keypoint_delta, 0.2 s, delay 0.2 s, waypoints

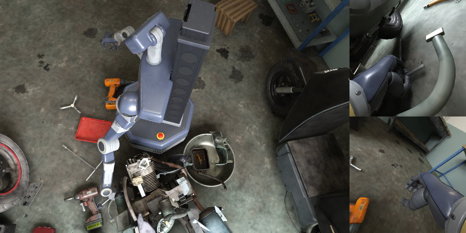R -309 1305 1002, -19 98 4, -96 -20 22, 30, tips 15 25 125, 21 69 125, 4 69 126, -12 70 122, -27 72 109. L -129 1637 13, 19 98 -3, -77 16 61, 0, tips 16 -39 106, 18 -58 108, 7 -45 63, -10 -42 56, -22 -42 51. Base. Camera 1641, 10 92 37, 99 -11 0

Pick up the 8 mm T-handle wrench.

R499500501499500500507502497t500500500i500500500m500500500r500500500 L501504502497501503504499498t505480487i506522482m500500500r500500500l501501501 B500500500
